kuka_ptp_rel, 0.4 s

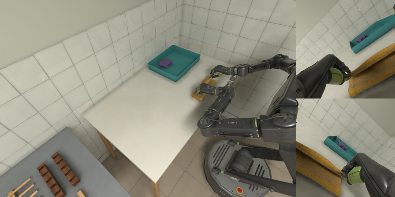R joints 38 59 -60 125 1 -61 73, 509 -219 860, 46 1 -89, 89 4 46, 1, tips 14 37 125, 20 52 126, 4 52 127, -13 47 122, -27 49 110. L joints 59 19 -86 112 -5 -95 87, 500 2 861, 47 2 -88, -88 -4 -47, 0, tips 15 -39 125, 23 -54 127, 3 -52 127, -13 -47 122, -28 -49 109. Torso joints 369. Base. Camera 213 820 1722, 47 -47 -75, -75 -66 -6

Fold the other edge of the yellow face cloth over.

R: PTP_REL {A1 -5.17, A2 0.56, A3 -0.61, A4 0.51, A5 -9.53, A6 1.59, A7 5.26}
R: GRIP(0.0)
L: PTP_REL {A1 -2.39, A2 0.08, A3 -3.20, A4 0.44, A5 -5.58, A6 -0.53, A7 2.65}
SET_torso({t1 1.2})
